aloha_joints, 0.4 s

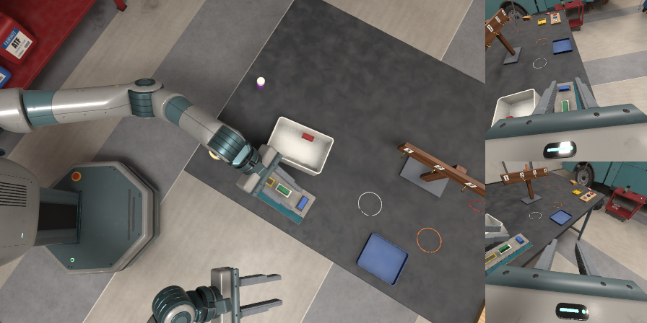R joints 101 41 -90 102 -131 71 69, 816 -228 188, 82 -2 -57, -2 -100 0, 46. L joints 72 13 -46 73 -129 66 7, 887 -1 116, 65 -48 -60, -60 -80 -1, 46. Torso joints 521. Camera 754 -57 978, 0 19 -98, 100 -5 -1
[1.251, 0.226, -0.805, 1.271, -2.258, 1.151, 0.114, 0.36, 1.759, 0.724, -1.566, 1.773, -2.287, 1.233, 1.197, 0.36, 0.521]

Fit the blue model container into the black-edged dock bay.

[1.238, 0.246, -0.796, 1.325, -2.260, 1.152, 0.136, 0.36, 1.758, 0.723, -1.566, 1.772, -2.287, 1.234, 1.197, 0.36, 0.521]
